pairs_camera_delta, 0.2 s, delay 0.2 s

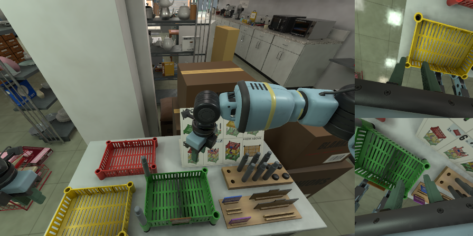R 77 130 514, -1 77 64, 64 -49 59, 40. L -433 246 425, 0 77 64, 100 -6 7, 32. Base. Head -7 40. Camera 656, 0 -77 -64

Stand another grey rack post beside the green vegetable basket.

R: position x=+105 y=+11 z=+8 rotation rx=-0.2 ry=+0.2 rz=-0.1 | L: position x=+0 y=+0 z=+0
